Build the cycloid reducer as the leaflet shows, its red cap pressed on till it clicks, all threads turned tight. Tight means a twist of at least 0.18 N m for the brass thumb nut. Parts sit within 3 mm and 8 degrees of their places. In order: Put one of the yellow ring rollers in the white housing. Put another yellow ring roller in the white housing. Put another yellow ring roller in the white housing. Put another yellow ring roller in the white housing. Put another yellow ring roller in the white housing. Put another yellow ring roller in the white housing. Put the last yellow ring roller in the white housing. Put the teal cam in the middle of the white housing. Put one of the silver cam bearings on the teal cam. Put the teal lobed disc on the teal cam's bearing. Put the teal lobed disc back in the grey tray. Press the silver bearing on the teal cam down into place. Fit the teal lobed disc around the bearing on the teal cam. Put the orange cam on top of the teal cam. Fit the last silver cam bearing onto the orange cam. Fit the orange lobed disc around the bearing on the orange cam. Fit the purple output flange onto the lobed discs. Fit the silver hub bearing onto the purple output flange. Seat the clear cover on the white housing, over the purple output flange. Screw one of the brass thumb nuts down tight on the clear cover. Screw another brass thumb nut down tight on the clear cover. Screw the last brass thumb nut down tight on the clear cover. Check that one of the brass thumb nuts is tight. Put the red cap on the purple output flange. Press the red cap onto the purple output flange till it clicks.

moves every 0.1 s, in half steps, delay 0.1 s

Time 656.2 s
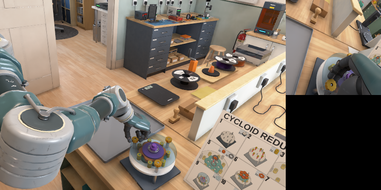C530 R508634398499600500590501543022t515528624i524565625m506565626r490540566l478539559e464562311

R498498501501516498500t500504499i500499499m500497498
R498500501501534498500t501513496i499496498m500493496r500500497l501500498
R498500501500568500500t502520494i498494497m500490496
R498498501499600502500t502515496i499495499m500492498r500500497l501500497
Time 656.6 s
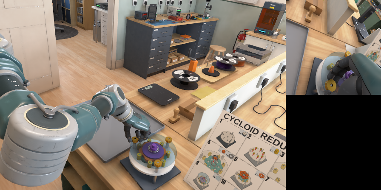C530 R508634398500600500595500531020t514528624i524563625m506563625r490540566l479539559e467562312

R499498502498618499500t502516495i499494498m500491497r500500497e585494596
R500498500498622499500t503518495i499492498m499490496r500500497l501500498
R500498500499624498500t503520494m499489496r500500497l500500498e568490603
R500498500498624499500r500500497l500500498
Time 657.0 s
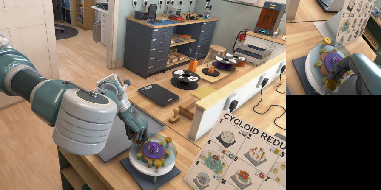C530 R508634398499600501590501457018t514529624i524562625m506563625r490540562l479539556e482561330

R500498500498624499500l500500498
R500498500500624500500r500501497l500501498e527504564
R498498499500626500500
R498498499500626500500
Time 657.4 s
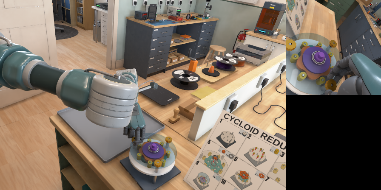C530 R508635398501600501525501403018t514530624i524562625m506563626r490540559l479540553e490561346

R498498499500626500500t505520493m500489495r499501499l500501499
R498498499502624501500
R496498499502624499500e495500482
R496498499502626499500i498492497r500501499l500501499
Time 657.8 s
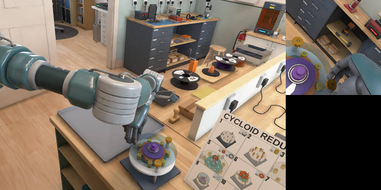C530 R508635398501600500441500419017t514530624i524562625m506563626r490541557l478541552e491563350

R496498499502626499500
R496498499502626499500
R496498499502624499500
R496498499502624499500
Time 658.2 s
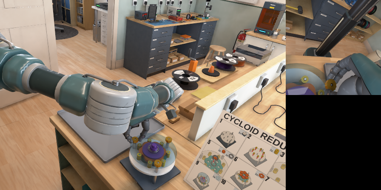C530 R508635398501600499400501494018t515530624i523562625m506562625r490542556l478542551e488563341

R496500501502626499500
R496500501502624499500
R496498501502606499500
R496498501502584499500
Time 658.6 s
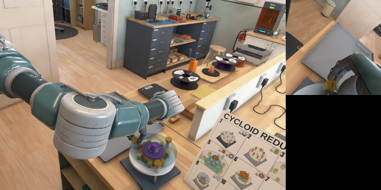C530 R508635398500600498432502573018t515529624i523562624m506562625r490542556l478542551e478562324

R498498501502558499500
R496498501502536499500
R496498501502518499500
hold
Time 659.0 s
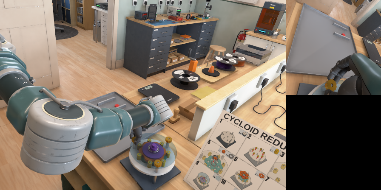C530 R508634398499600499470501595018t515529624i523562624m506562625r490542556l478542551e471561316

hold
Rt503517495i499494498m500492497r500501500
Rt501506498i500498499m500497499
R498498501500496500500t500499500i500501500m500501500r500499500
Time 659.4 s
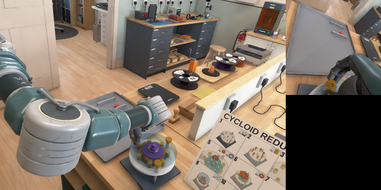C530 R508634398499600499473501596018t515529624i523562624m506562625r490542556l478542551e470561315

R498498501500488500500t500499500m500501500r500499500
R498498499501468498500t500499500i500502500m500502500
R498498499501446498500t501499500i500503500m500502500
R498500499500416500500t500497500i500504500m500504500e549506554
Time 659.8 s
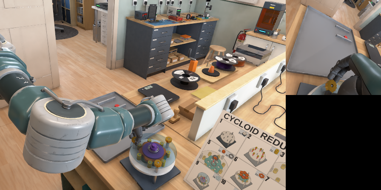C530 R508634398500600499458501591023t514526624i523564624m506565625r490542556l478542551e472561317

R500500500500394500500t500497500
R500498500500382500500m500504500r500499502l500499501
R498498499500380500500i500502501r500499506l501497503e556506587
R498498499498378499500l500499504
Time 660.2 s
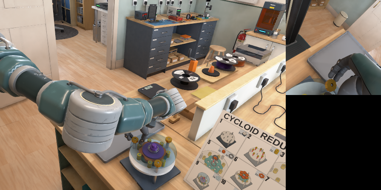C530 R508635398500600500408500538029t514524624i523567624m506569625r490541557l478541551e482563330

R500496500498378499500i500502500l500499503
R498498499498380501500i500501500r500500502l500501504
R499498498498380499500r500500502l501499504
R499498498498380499500r500500502l501499504e514494537
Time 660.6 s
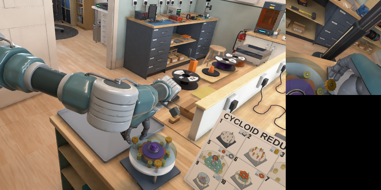C530 R508635398500600500411500455031t514523624i523569625m506570625r490540562l478540556e490563345

R498498499498378499500r500500502
R499498502500380500500r500500502
R498498501500380500500r500500502
R498498501500380500500
